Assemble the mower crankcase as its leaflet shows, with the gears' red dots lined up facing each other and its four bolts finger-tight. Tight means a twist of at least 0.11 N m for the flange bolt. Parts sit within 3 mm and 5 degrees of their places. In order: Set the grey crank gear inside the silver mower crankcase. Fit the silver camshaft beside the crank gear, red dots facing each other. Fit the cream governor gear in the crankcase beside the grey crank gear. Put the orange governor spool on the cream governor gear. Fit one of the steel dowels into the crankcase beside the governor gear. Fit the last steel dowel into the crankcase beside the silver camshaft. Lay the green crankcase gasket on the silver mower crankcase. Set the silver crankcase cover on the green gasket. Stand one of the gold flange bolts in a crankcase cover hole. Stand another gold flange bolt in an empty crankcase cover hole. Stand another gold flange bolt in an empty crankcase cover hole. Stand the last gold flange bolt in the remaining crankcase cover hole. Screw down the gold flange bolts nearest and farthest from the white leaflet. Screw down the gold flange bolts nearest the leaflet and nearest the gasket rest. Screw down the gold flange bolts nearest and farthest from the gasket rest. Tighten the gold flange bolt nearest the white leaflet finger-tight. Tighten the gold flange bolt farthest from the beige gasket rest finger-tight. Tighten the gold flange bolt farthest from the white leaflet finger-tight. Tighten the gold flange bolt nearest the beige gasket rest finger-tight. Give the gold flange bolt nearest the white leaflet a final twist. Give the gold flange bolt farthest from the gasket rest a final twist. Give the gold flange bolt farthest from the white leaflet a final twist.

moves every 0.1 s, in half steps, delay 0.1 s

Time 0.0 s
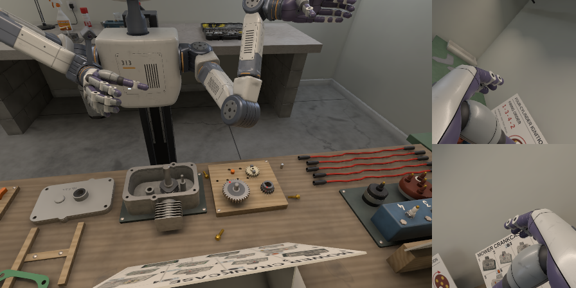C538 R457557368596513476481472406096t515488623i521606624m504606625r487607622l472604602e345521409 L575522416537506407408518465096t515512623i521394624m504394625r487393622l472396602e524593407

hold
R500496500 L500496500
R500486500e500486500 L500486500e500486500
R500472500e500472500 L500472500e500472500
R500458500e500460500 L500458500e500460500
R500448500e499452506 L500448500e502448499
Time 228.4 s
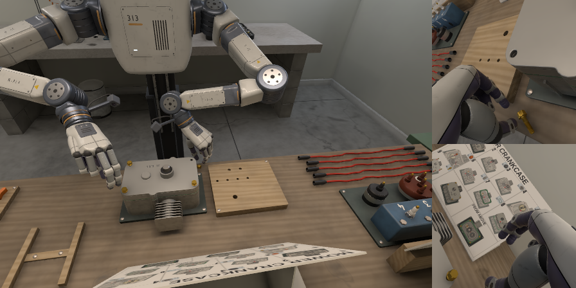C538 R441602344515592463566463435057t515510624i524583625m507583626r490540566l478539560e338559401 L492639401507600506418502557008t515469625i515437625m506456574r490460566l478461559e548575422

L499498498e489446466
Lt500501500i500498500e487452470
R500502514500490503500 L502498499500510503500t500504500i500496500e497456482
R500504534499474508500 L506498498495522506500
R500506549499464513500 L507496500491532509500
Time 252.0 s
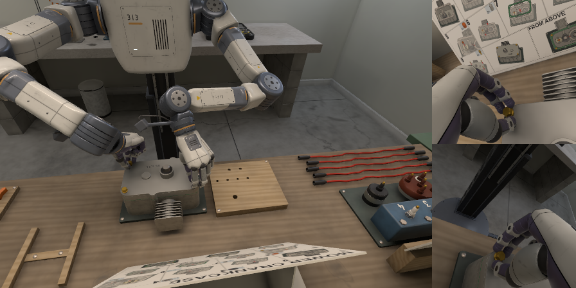C538 R440620376501600505511495599008t515534624i524558626m506558626r490540567l479539560e374548383 L490620359503600495444505583008t515465624i524441625m506442626r490460566l479461560e545584426

R499508498500504500500t501509497i499495498m500495497r500500497l500500497 L500508497500504500500t501490497i499505499m500505498r500500497l501500497
R499508498502506499500t501510497i499494498m500494497l501500497 L500508497502506499500i499505498
R499508498502508499500r500500497 L500508497502508499500r500500497l501499497
R500508500500514500500r500500497l501501498 L500506497500514500500r500500497
R500506500500522500500r500500497l501501498e481498504 L503506498500522500500r500500497l500500498
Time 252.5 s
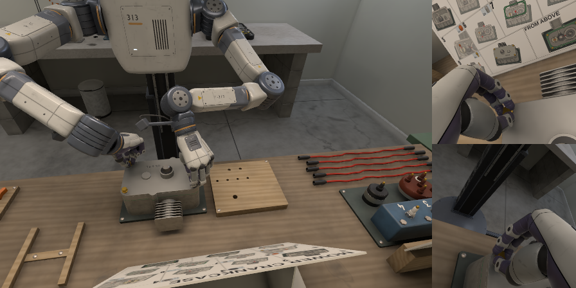C538 R440621376501600505518495598000t517540623i524553624m506552623r490540563l479540556e371549383 L490621359502600495450505586000t516459623i523445624m506447624r490460562l479460556e547584427

R501506502502542499500r500500497l500500498 L505506497500542500500i500501500r500500497l500500498
R501506502502570499500r500500497l500500498e435498519 L505506497500570500500r500500497l500500498e561470535
R501506504500590500500i499499500l500500498 L506506498500590500500l500499498
R502506503501598502500r500501497l500501498e409488534 L506506498500600500500r500499498l500499498
R502506503502600499500i499500500l500501498 L505506497501602502500t499495499i499501500l500499498e556454534
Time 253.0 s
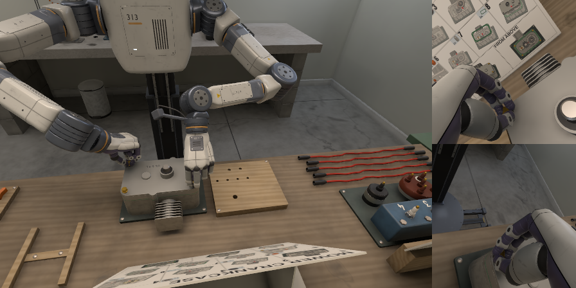C538 R439621376503600503570496571000t517541622i523551624m506552623r490540558l479540553e356547388 L490621359500600495508505600000t517458623i523446624m506448623r490460558l478459553e560577435

R501506502500598497500i500499500l500501498 L504506495501598502500
R503506500500590497500t499503499i500501500m500501501r500501499 L504506495500588503500r499499499l500499499e527440503
R503506500500572497500i499500500m500500501l500501499 L503506493498572501500i500501500m501500500e516442489
R504506499502558499500t499502500i499500500r499502499 L503506493498558501500t499498499r499499499e507448483
R503506498500552500500 L501506494500552500500t498500500i500499501m500499501r500499500
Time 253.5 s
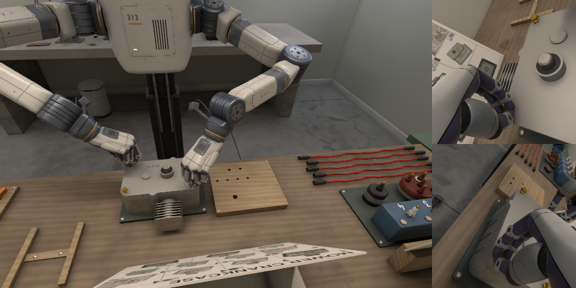C538 R439621377505600500600495508000t516541622i523552624m506552623r490542556l478542551e344537394 L491621359497600496571505571000t517458623i523447624m506448623r490458556l478458551e567563435

R503508498500548500500t499504499i500499500 L500506493501546502500t498501500m500498501r500500501l501501502
R502506499500540500500t499503499e529438492 L498506494501542502500r500500503
R503506500502532499500t499501500i500501500m500501501r500500501l501499501 L501506494500536500500t499500500i500499500r500501503l501501503
R503508500502530499500t499499501i500503501m500503501r500499502l501499502e482530505 L499506496500532500500t499500500m500498501r500501503l501501503
R502508499500532500500t499499501i500502501m500502501r500499503l501499503e468556510 L498506497500530500500r500501503
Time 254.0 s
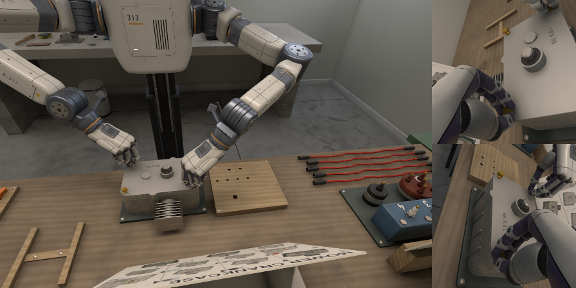C538 R440621377505600499597495475000t516539623i523552624m506551623r490542557l478541552e346528394 L491620359496600498590505542001t516461623i524444625m506446624r490459560l479460554e564563432

R502506499500532500500i500503501m501504502r500499504l501499503 L499506498500532500500t500497500i500501500m500499500
R503508498500540500500t500499500i500503500r500499504l501499503 L500508497500540500500t500494498i499503499m500503499r500499499l500500499
R504508499501564502500m501503501l501499503 L502508496502564499500t501492498r500499497l500500498
R503508500501588502500r500500502e504588499 L501508494502586499500t500495499m500502500
R502508499499598498500r500500502l500500502e533576484 L498508497502598499500t500498500i500501500r500499498l500499498e421498429
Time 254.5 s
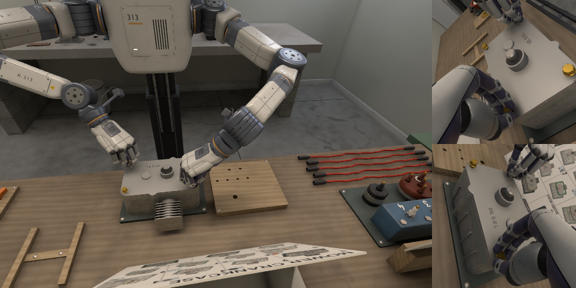C538 R440621377503600497574496433003t516537624i523556625m506554624r490541562l479540557e341546397 L491621358495600500600505497000t516458623i523445625m506448624r490458559l478460554e556566425

R503506498499600498500t500505499i500498500m500500501r500500501l500500501e560564470 L497506495500600500500t499500500m501498501e411490428
R503506498500602500500t500509498i499495499m500498500r500500498l500501498 L497506495502602499500r500500501l501500500
R502506499501602502500t500509497m500497499e596556462 L496506498502600499500t499500500r500501502l501501502
R502508499500602503500t500506498i499495499m500496499r500500497 L496506498502600499500t499500500i500499500m500496501r500501503l501501503
R502508496500590503500t500502500i500498500m500498500r500500497l501501498e593548476 L498506497500590497500m500499500
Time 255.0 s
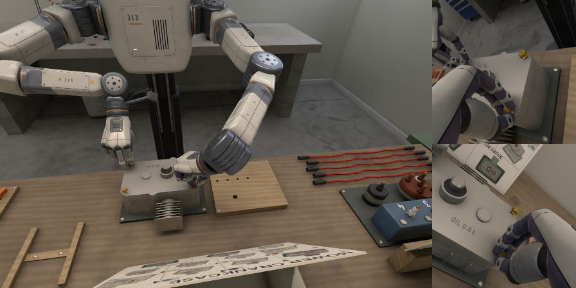C538 R440621377500600495497495400000t515541623i523552624m506553624r490541561l478541555e360560389 L491620358495600503562505422001t515461624i524445625m506446624r490459560l479460555e532562408

R502506496500556503500t501500500r500501498l500501498 L499506498500556497500r500501502l500500502
Rt501499501i500504501m500503501l500500499 Lt500499500m500499500r500501502l500500502
Ri500501500m500501500r500500501 Lt500498499i499501500m500499500
Rt500499501i500503501m500504501r500500502l501499502 Lt500497499l501500500
Ri500502500m501503501r500500503l501499502 Lt500495499i499502500m500501500r500499499
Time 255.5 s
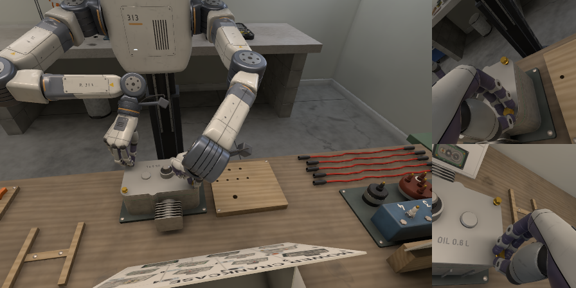C538 R441620378499600495473494404000t515539624i524554625m505553624r490541560l478541554e367564387 L491620358497600504541505409003t515462624i524444625m506444625r490460563l478460557e525561405

R498506494t500499500i500502500m501504501l501499502 L500508500t500497500i500501500m501500500
R499504496t500496500i500504500m501505501r500499503l501499503 L500506500t500502500i500497500m501497500r500500501l500500501
R499502496t500494500i500506500m500507500r500499504l501499504 L500504500t500507500i500493500m501493500r500501503l500501503
R500500497t500494500i499506500 L502500499t500507500r499501504
R500498497500496500500 L502498499502496499500
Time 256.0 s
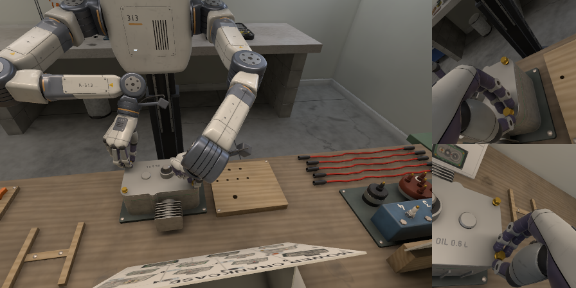C538 R440620377498600495473495404014t515533624i524561625m506561625r490540565l479539559e367564387 L491620358497600505541505409013t515467624i524439625m507439625r490460565l479461559e525561405

R500496500500490500500 L502496499500488500500
R498498501500462500500 L501498502500462500500e539502514
R498500501500428500500 L501500502499428498500
R497500500500404500500e400450528 L504500502500404500500
R496500501500396500500 L502500503498396501500
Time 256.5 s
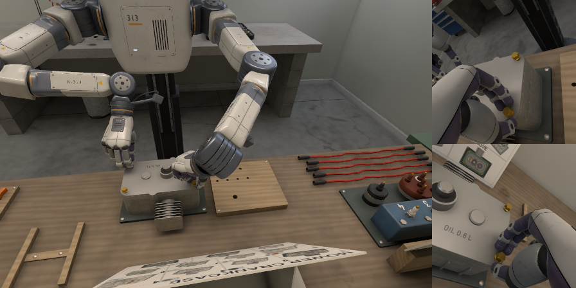C538 R440620377500600495516495401017t515531624i523563625m506562625r490540566l479539560e355558390 L491620358497600503576504435016t515469624i524438625m507438625r490460566l479461560e538563411

R496498501500394497500e407444541 L502498503500394503500e607512572
R497500502500396497500 L501498502500394503500
R497498500500402497500 L501498502500402503500
R499500498502410499500 L498500501498412501500
R499498496500422497500e513410491 L498500501498422501500e551488548
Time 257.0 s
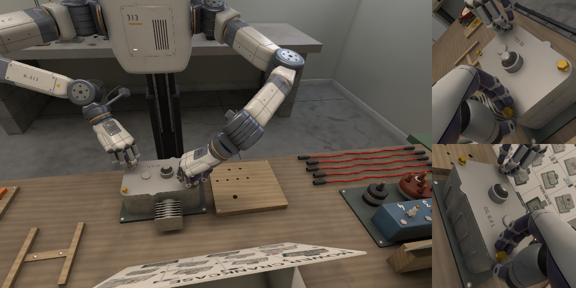C538 R440620377503600497586496449017t515531624i523563625m506563625r490540566l479539560e340543397 L491620358496600500599504515016t515469624i524438625m507438625r490460566l479461560e560564428

R501498494500440497500 L498498501500440503500
R499496496499458498500e542420483 L500498500500456503500
R499498496500466500500e531450488 L498500501498464501500
R499500496500468500500e511494495 L498500501498466501500
R500500497500466500500 L498498501500468500500
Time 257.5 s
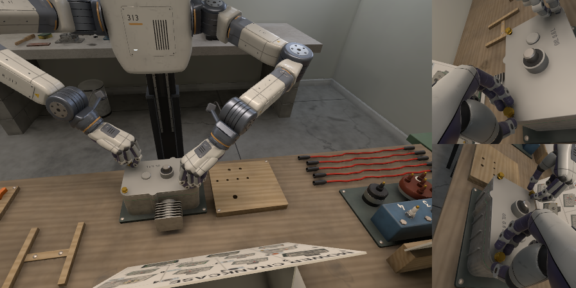C538 R440620376505600499599495486017t515531624i523563625m506563625r490540566l479539560e347528394 L491620359495600497584506554016t515469624i524438625m507438625r490460566l479461560e566562434

R500500500500462500500e471568508 L500500500502464499500
R499500498500450500500e476594507 L500502500500450497500e507502510
R497502500502436499500e492596503 L498502501499436498500
R500502500502424499500 L497502502500426500500
R502500499500416500500 L499498498498416501500
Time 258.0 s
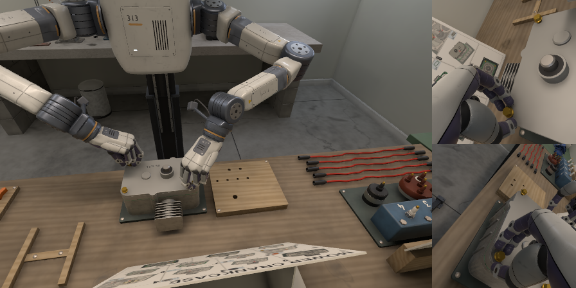C538 R439620376505600502594495533017t515531624i523563625m506563625r490540566l479539560e345547394 L491620359498600496551504586016t515469624i524438625m507438625r490460566l479461560e567563435

R503500498500408500500 L499500498498408501500
R503500498500402500500e581518463 L497500500500402500500
R502500496500398500500 L496500498500398500500
R500502497498396501500e600500464 L496500498499394498500
R502504499500402503500 L497504500500400497500
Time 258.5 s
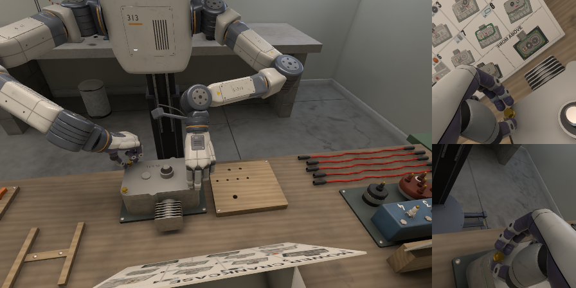C538 R440620376503600505537494593017t515531624i523563625m506563625r490540566l479539560e364552386 L490620358501600495469505595016t515469624i524438625m507438625r490460566l479461560e555573427

R502502499500436503500 L499502498502436499500
R502504499 L498504501502474499500
R497506500 L501506502
R498510501498500501500 L500508503
L500508500
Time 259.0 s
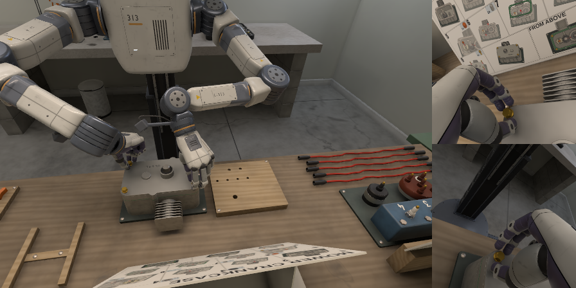C538 R440620376501600506510494599017t515531624i523563625m506563625r490540566l479539560e373552384 L490620359502600495443505582016t515469624i524438625m507438625r490460567l478461560e547577423

hold
hold
hold
Rt500504500i500495500m500496500 Lt500496500i500505500m500504500e502496499
R499508498500502500500 L502508499502502499500
Rt500504500i500495500m500496500 Li500505500m500504500
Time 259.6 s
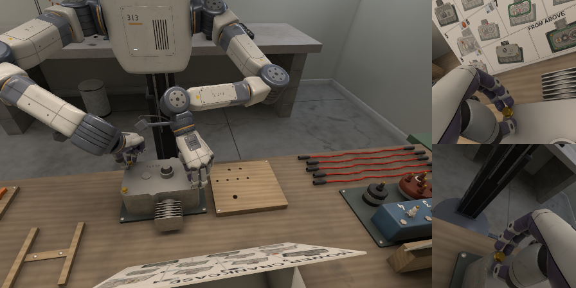C538 R440620376501600505510495599012t515533624i523560625m506560625r490540566l479539560e372552384 L490620359502600496444505583012t515467624i524441625m507440625r490460567l478461560e548576423

R499508498501504502500t500504500i500497500m500497500 L502508499499502498500t500497500m500503500
Rt500501500i500499500m500499500 L502508499499504498500
R500508497503504500500t500505499i500496499m500497499r500500499l500500498 L502508499500506500500t500501500m499500500
R500508500502506499500t501509497i499494498m500495498r500500497 L500508497502508499500t500497499i499504499m500502499r500499498l501500499
R500508500500510500500l501500497 L500508497502510499500t500498501i499501500m500501500r500499499l501500500
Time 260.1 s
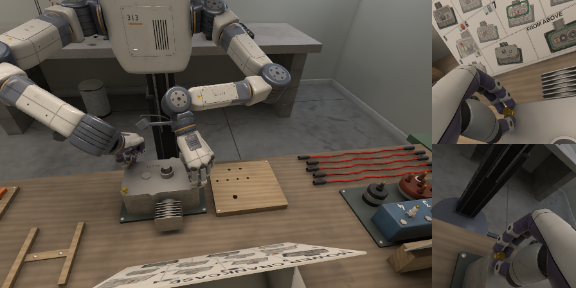C538 R440620376501600505514495599004t515537623i524556625m506556625r491540565l479539558e372552384 L490620359503600495447505585007t515465624i524443625m506442625r490460566l478461559e549576423

R500508500500518500500r500500497l501501497e485498503 L502506499500518500500t500498500i499502500
R500510500500530500500r500500497e475498506 L502508499500530500500t501494498i499503499m500503499r500500498l500499498
R500510503500556500500l501500498e449504514 L502508499500556500500t501491497i499505498m500505498r500500497l501500497
R500510503501582502500r499500497l500500498e421502526 L503508500502582499500l501499497
R497508502502598499500r499500497l500500498e409500534 L504506499502598499500i499504499r500500497l501499497
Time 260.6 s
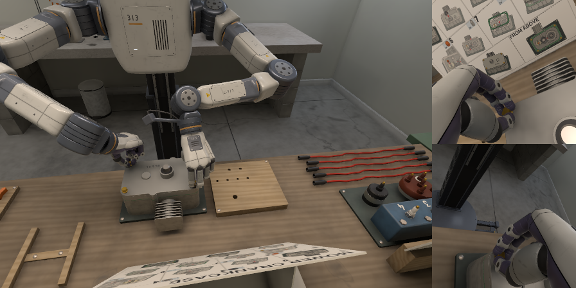C538 R440621376502600504549495587000t515539622i523552624m506553623r490540560l479539555e362552387 L490621359501600495482505598000t516460623i523447624m506447623r490460563l479461557e557572429

R497506502502602499500l500500498e410492539 L504508499501602502500i499501500r500500497
R500506503500600500500r500501498l500501498 L505506497501600502500i499502500l500500498
R501506502500596500500e432474535 L505506497501596502500r500499497l500500498e531438510
R502506503500584497500r500501499e452462526 L503506493500584503500i500500499l500500498e516432491
R503506500500568497500r500501499l500501499 L503506493500568503500i500499500r500499497l500499498e504444485
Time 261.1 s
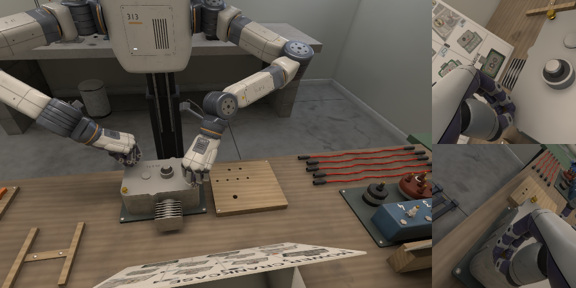C538 R439621377504600501597496523000t516541622i523551623m506553623r490541557l478541552e343546395 L491621360498600497560504580000t517458622i523449624m506448623r490459559l479460553e567558434

R503506498500558500500r500501499e493448505 L501506492498558501500t499499500i500501500m500500501l500499498
R503506498500556500500r500501499l500501499e503440498 L500504493498554501500r500499498
R503506498499548498500r500501499e511444495 L500506493500548500500t499498500l500499499
R503506500502544499500 L500506493500544500500t499498500r500499499
R504506499502542499500 L498506494500542500500t499500500i500499500m501499500r500499500
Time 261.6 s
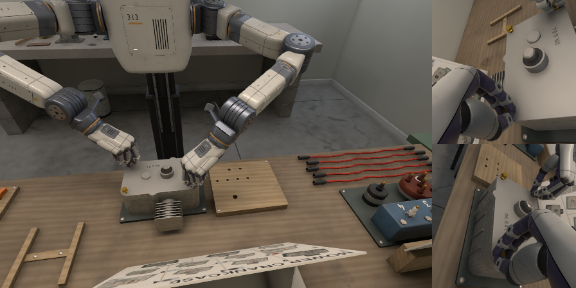C538 R439621377505600498597495478000t516541622i523551623m506552623r490542556l478542551e343534395 L491621359496600498589505546000t516459623i523449624m505448624r490458556l478458551e565556431

R503506498500542500500r499501500 L498506494500544500500i500497501m501497501r500500502l501501502
R503506498500554500500 L498506494500556500500t500501501i500499501m501499501r500501503l501501503
R502506499500572500500e495574506 L499506496500574500500t499500501i500499501m500499501r500502504l501501503e453518457
R503506498500588500500 L499506496503588500500t499501500r500501504l501501503
R505506497500596500500 L499506496502596499500t499500500l500501503
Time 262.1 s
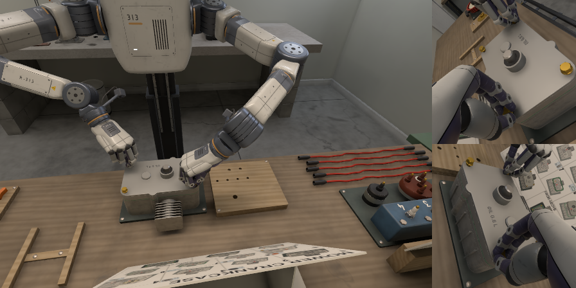C538 R440621377504600497572495431000t516542622i523551624m506553623r489543556l478542551e340550398 L491620358495600500600505493000t515462624i524447625m506447625r490459561l479460555e556560423

R505504497500602500500e567562467 L498506497502600499500i500497500m500497501r500500503e406504432
R504504495498602501500 L499506496502600499500l500500502
R504504495498600501500e600552462 L499506496502600499500e389488439
R504504495500602503500 L499506496500602497500
R501506494500584503500 L499506498500584497500r500501501
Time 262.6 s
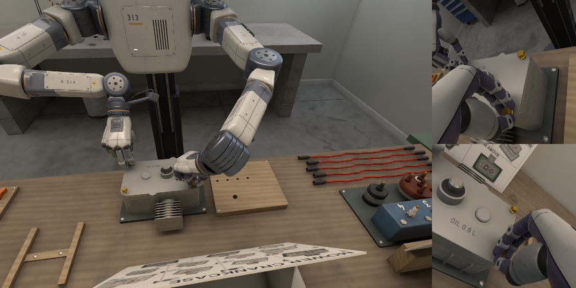C538 R441621377501600495494495400000t516541622i523551624m506553623r489543556l478542551e360564390 L491621358496600503559505419004t515462624i524444625m506444625r491459564l479460558e531559407

R500506497500548503500 L500506500500546497500
R498504497 Ll500501501
R498504497 Lt500499500
Li500502500m501502500
Rt499501500i500501500 L499506498502500499500i499500500m501500500
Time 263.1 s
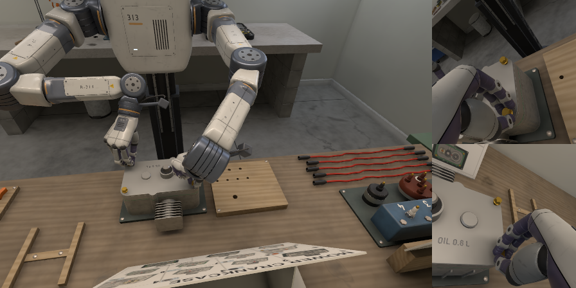C538 R441621377499600494473494404000t516542622i523552624m506553623r489543556l478542551e367568389 L491621358497600504542505409004t515463624i524444626m506444626r491460564l478461559e525559405

Rt499499501i500503501m500502501r500499502l501499502 L499504498t500501500i500498500m500498500r499500501
R498500494501500502500t499494502i500507501m501506501r500499505l501498505 L500502497t500504500i500495500m500495500
R499498496t499491502i501509502m501509502r501496507l500499506 L502500499t500506500i500494500m500494500r500500501l501500501
R499496496t499491501i500508501m501508501r501498507l500499505 L500496497i500495500
R500498500500494500500r500499505l501499504 L500494500500494500500
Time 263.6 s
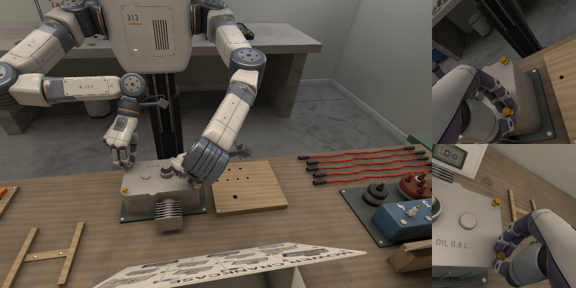C538 R440620377498600495473494404013t515533624i524561625m506561625r490540563l478540557e367568389 L491620358498600505542505409015t515468624i524438625m506438626r490460566l479461559e525559405

R498498501500484500500i500502500l501499503e486484500 L500496500500486500500
R498500501500454500500 L501500502500456500500e547502518
R498500501500422500500 L503500500499422498500
R498500501500402500500e400450531 L504500502500400500500e612506551
R498498501502396499500 L502498503498394501500
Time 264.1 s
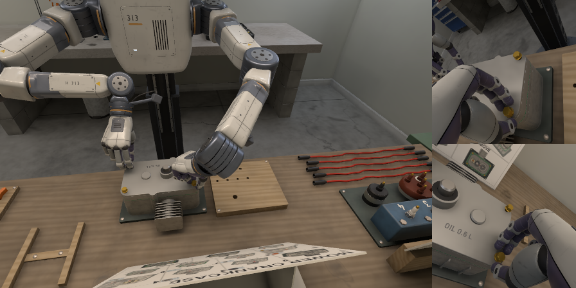C538 R440620377500600495520495402017t515531624i524563625m507563625r490540566l478539560e353560392 L491620358497600503578504438017t515469624i524437625m506438626r490460566l479461560e539559411

R498498501502394499500e411444540 L502498503500394503500
R496498501500396497500 L500498503500396503500
R497498500500406497500e454436522 L500500503500406503500
R498500497500416497500 L498500501498416501500
R500498497500426497500 L500498500498426501500e547476543
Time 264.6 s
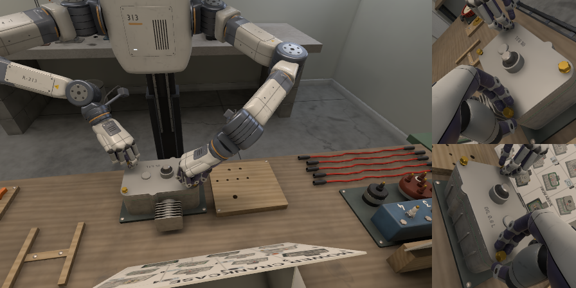C538 R440620377503600497586496450017t515531624i524563625m507563625r490540566l478539560e339545398 L491620358496600500598504517017t515469624i524437625m506438626r490460566l479461560e561559427

R500498497500438497500 L500498500498440501500e533466526
R499498496500450500500 L500498500498450501500
R498500494500458500500e518474490 L498500501498456501500
R501500494500458500500e499522498 L498500501500456500500
R502500499500452500500e490562502 L498502501500454500500
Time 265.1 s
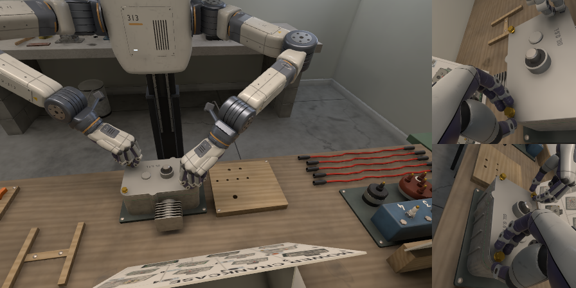C538 R440620376505600499599495488017t515531624i524563625m507563625r490540566l478539560e343533395 L491620358496600497583505555017t515469624i524437625m506438626r490460566l479461560e566553431

R500500500500444500500e492578503 L497502502500446500500e509508513
R497500500502438499500 L497500502500440500500e505548518
R500500500502432499500 L498502501500432500500e498576518
R503498498500418500500 L502500499500418500500e485574506
R503502498500404500500 L502500499500404500500
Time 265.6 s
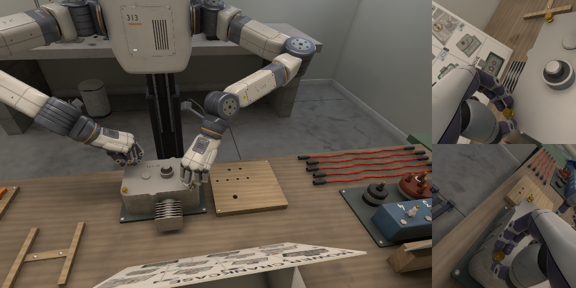C538 R440620376504600502588495547017t515531624i524563625m507563625r490540566l478539560e347549393 L491620359498600496538504593017t515469624i524437625m506438626r490460566l479461560e566562434

R503502498500398500500 L498500497498396501500
R500502497500396500500 L495500496499396498500
R500500497500396500500e602504465 L496500498499394498500e424534441
R502500499498406501500 L497500500500404497500e423516439
R502502499500440503500 L498502501500438497500
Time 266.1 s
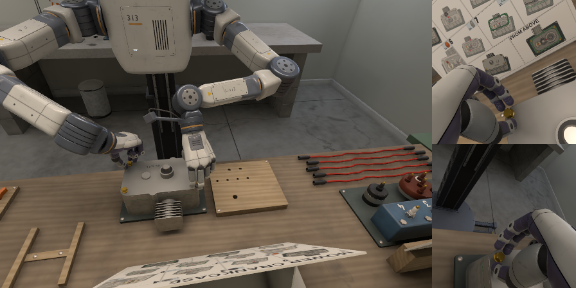C538 R440620376503600506528494596017t515531624i524563625m507563625r490540566l478539560e365553386 L490620358501600495459505591017t515469624i524437625m506438626r490460566l479461560e555571426

R502504499500474503500 L498504501
R499508498 L501508502
R500510500498500501500 L500508500
Rt500500501 L500508500
hold
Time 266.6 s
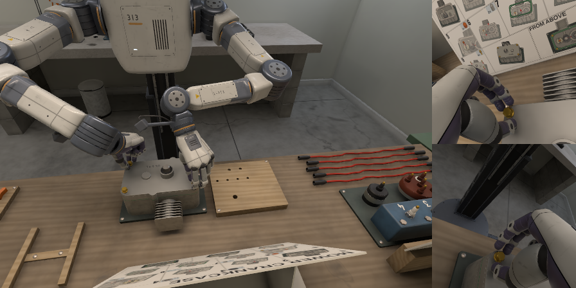C538 R440620376501600505510495599017t515531624i524563625m507563625r490540566l478539560e373553384 L490620359503600495443506582017t515469624i524437625m506438626r490460566l479461560e548572421

hold
hold
Rt500502500i500499500m500499500 Lt500498500i500502500m500502500
Rt500506500i500495500m500495500 Lt500494500i500505500m500506500
R499510498500502500500 L500508497500502500500i500505500
Ri500495500m500495500 Lt500497500i500503500m500501500
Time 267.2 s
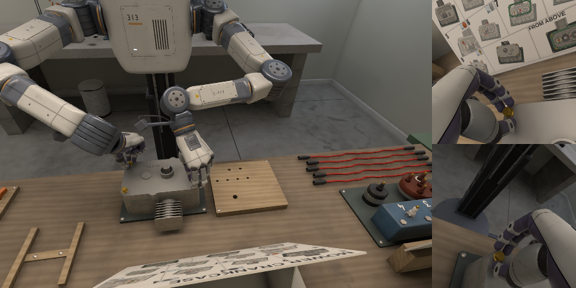C538 R440620376501600505510495599010t515534625i524559626m507559625r490540566l478539560e373552384 L490620359503600496444505583009t515466624i524441626m506442626r490460566l479461560e548572421

R499510498501504502500t501504499m500499500l501500499 L502508499500504500500t501495499i499503499m500503499l500500499
R500510500503504500500t501508498i499495499m499497499r500500498l501500498 Lt501500500i500501500m500501500l500499500
R499510498503506500500t501511497i499494498m499496498r500500497l501500497 L500508497502504499500t501496499i499503499m500504499l500500499
R499510498500508500500t501510497 L500508497502506499500t501493498i499505499m500504498r500500498l500500498
R500510500500510500500r500500497l501501497 L500508497500510500500t501491497i499505498m500505498r500500497l501500497
